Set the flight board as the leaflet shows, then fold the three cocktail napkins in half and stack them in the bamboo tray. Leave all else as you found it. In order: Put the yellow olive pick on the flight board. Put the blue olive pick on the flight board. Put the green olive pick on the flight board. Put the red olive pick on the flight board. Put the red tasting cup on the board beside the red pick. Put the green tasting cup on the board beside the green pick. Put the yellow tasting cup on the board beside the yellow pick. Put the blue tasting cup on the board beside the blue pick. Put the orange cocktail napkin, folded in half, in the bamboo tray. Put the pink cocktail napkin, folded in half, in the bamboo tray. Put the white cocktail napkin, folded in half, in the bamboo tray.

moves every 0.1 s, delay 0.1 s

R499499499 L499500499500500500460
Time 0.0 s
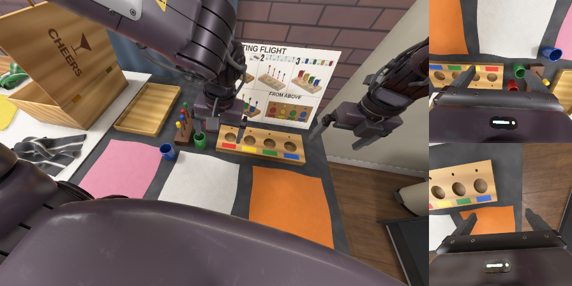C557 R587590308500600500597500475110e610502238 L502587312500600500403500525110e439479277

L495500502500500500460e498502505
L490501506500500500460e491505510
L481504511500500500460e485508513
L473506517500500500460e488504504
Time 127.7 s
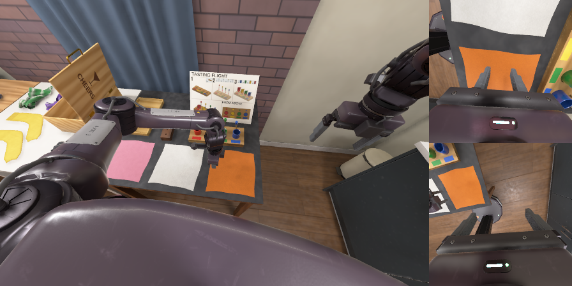C557 R587589307500600500597500475110e610502237 L499667329500600500513500599044e431573319

hold
hold
L500500499
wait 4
R500499498
R502498497501500501500
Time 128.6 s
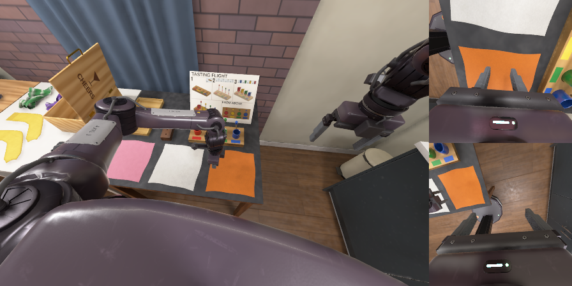C557 R587589307500600500597500475110e610502237 L499667329500600500514500599044e431573319

R504497496502500503500
R505497495502500504500
R506497494502500504500e505503489
R507497494503500505500e505503486
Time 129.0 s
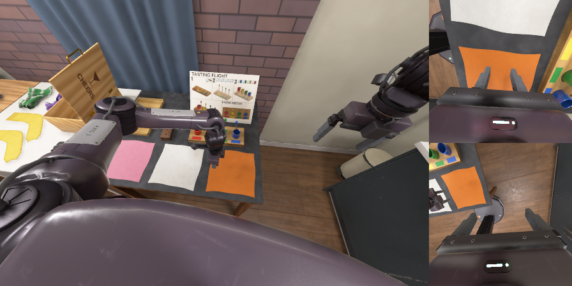C557 R589588306496600502597504475110e613504233 L499667329500600500514500599044e431573319

R507497493504499507500e508508483
R506497492504499508500e510512481
R504498492505498509500e510514480
R502499492506497511500e511518478
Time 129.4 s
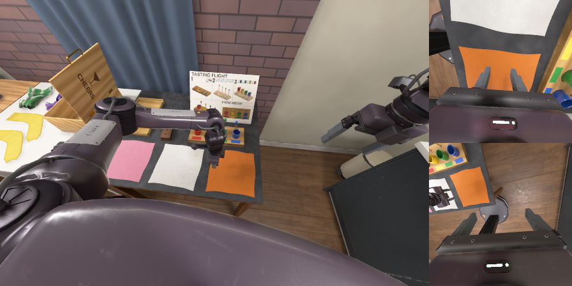C557 R592587303486599507596516476110e617508224 L499667329500600500514500599044e431573319

R499500493507496512500e512522478
R494500494508495513500e511524479
R489501495510493514500e510528480
R484501497511491515500e511534482
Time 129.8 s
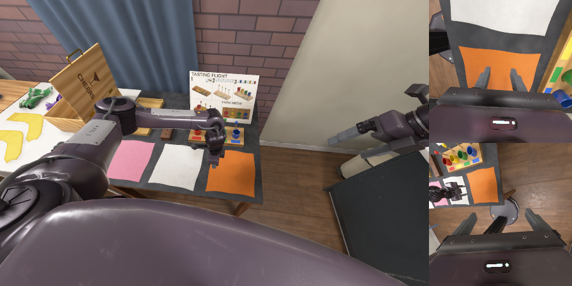C557 R592587301467593516592535485110e622518213 L499667329500600500514500599044e431573319

R478500499512490516500e510538487
R474500502513490516500e508540491
R474503506514490516500e507542495
R479511510513492514500e505544502
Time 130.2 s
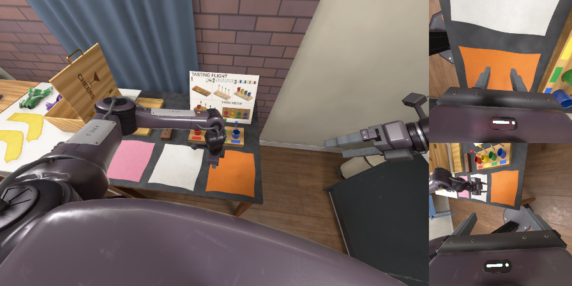C557 R583588301443578526582557507110e626536206 L499667329500600500514500599044e431573319

R485521513510495510500e503542507
R488531514507498506500e502538512
R486536514505498504500e500537517
R480538514503496502500e498538524
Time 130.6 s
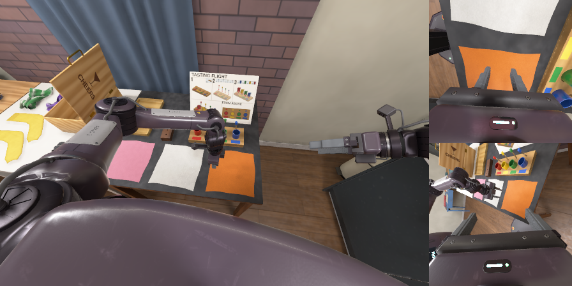C557 R576598308429563532570568524110e627555209 L499668330500600500514500599044e431573319

R473538514503494501500e496535528
R466538514503493499500e494532532
R461539511502491498500e492528535
R458537509503488496500e491522538
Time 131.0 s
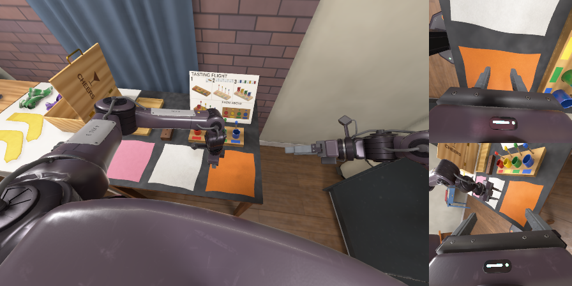C557 R565615315425560528566568533110e626569220 L499667329500600500514500599044e431573319

R457536506503486494500e489518540
R457536503503485492500e487514542
R459535500503484490500e486508542
R463533497504484489500e485504541
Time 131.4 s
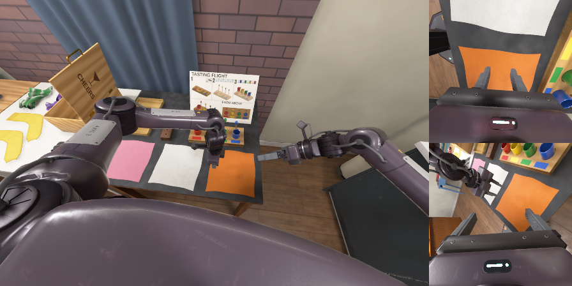C557 R547631318425565515562561549110e621577236 L499667329500600500514500599044e431573319

R468532496505483488500e483502540
R475531495505482486500e482497540
R482530495505482485500e482493538
R488528495506482485500e482490536
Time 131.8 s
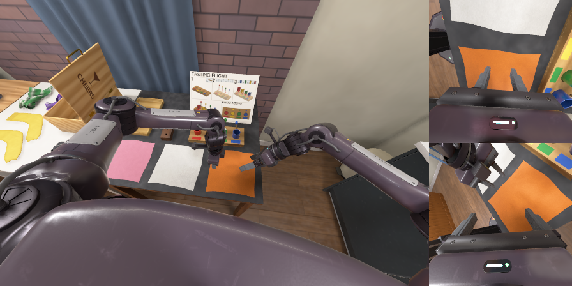C557 R533646317436577501556546569110e615578254 L499667329500600500514500599044e431573319

R495526496506483484500e482487533
R502523499506484484500e481486531
R506520501506484484500e481487527
R510517503506485485500e481487525
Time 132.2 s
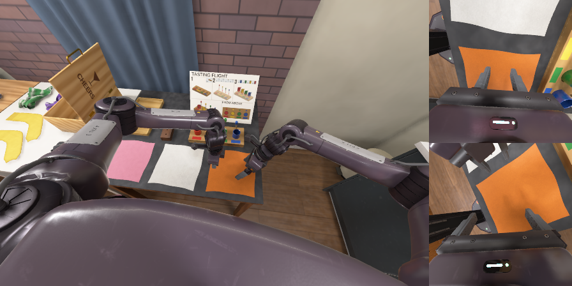C557 R531658316457590494544527586110e608573268 L499667329500600500514500599044e431573319

R514514504505486486500e483486521
R516511506505488486500e484485519
R516508507505489487500e485487516
R516505507504490489500e487489513
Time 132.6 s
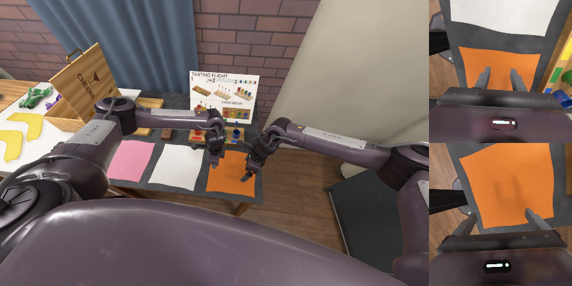C557 R537665318480598494528511595110e601566277 L499667329500600500514500599044e431573319

R515503506504492490500e488491511
R513502506503494491500e489493509
R510501505502495494500e491495507
R506500503502497496500e494496505
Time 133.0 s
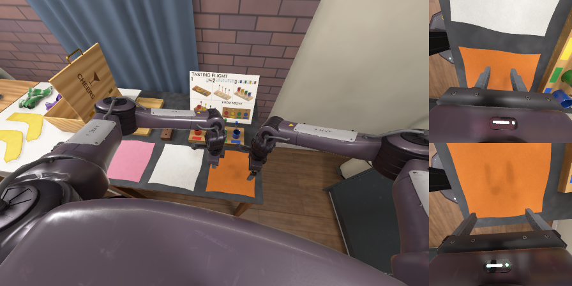C557 R543667322496600498516502599110e596562281 L499668329500600500514500599044e431573319

R504500501
R502499500501499499500
hold
hold
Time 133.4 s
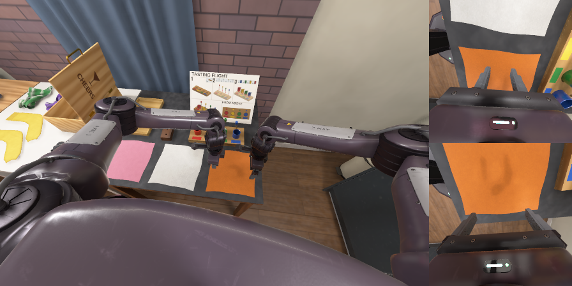C557 R545667323500600500513500599110e595561282 L499667329500600500514500599044e431573319

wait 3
R499499498
hold
R500499498
hold
hold
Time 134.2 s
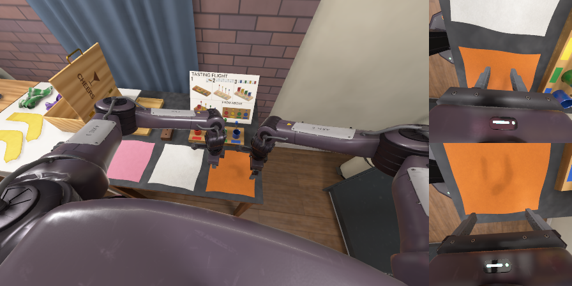C557 R545667323500600500513500599110e595560282 L499667329500600500514500599044e431573319

R501503499500500500460 L501503499
R501508499500500500460 L502508499
R502514499500500500460 L502514498501499500500
R503518500 L502518498
R502520499500500500460 L502520499e508507499
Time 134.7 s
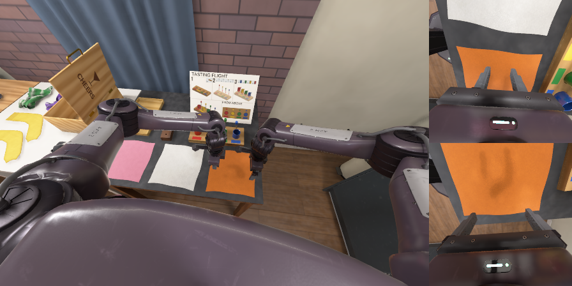C557 R546671323500600500513500599108e595563282 L500671329500600500513500599044e432575318

R501520499500500500460 L502520499e508506499
R500521499500500500466 L500520499
R500520499 L499519498
R499515498 L500515499
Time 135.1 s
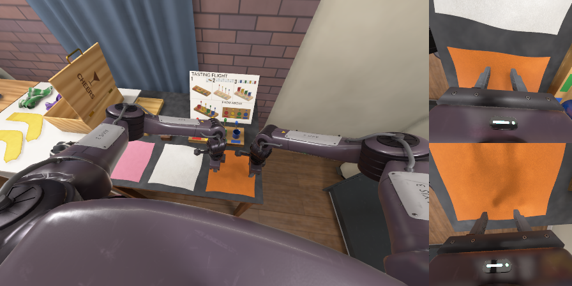C557 R546680323500600500513500599050e592568283 L501680329500600500513500599044e435578317

R500509499 L500510499
R500504499
hold
hold
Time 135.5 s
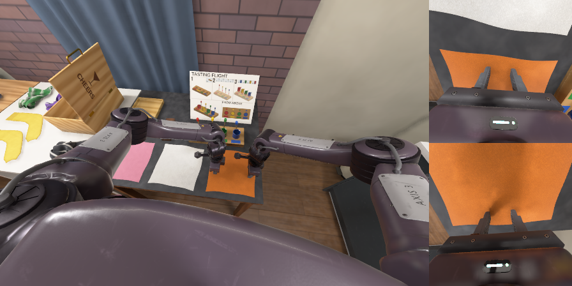C557 R546685323500600500513500599045e590571283 L501685329500600500513500599044e436581317

hold
L500500499
R500500499 L500501499
R500501499 L500502499
R500501499 L500502499
